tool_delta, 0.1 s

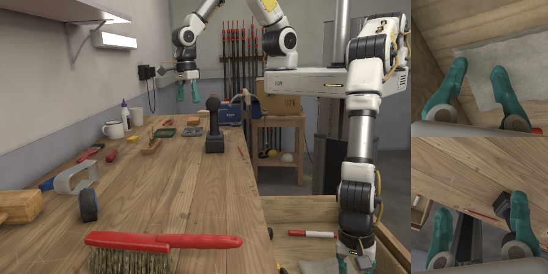R -64 125 984, 0 100 0, -66 0 75, 72. L 307 483 555, 5 100 -3, -84 6 54, 29. Camera 1238, -1 25 97, 100 5 0

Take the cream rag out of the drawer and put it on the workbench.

R500500500 L502501517500500500500
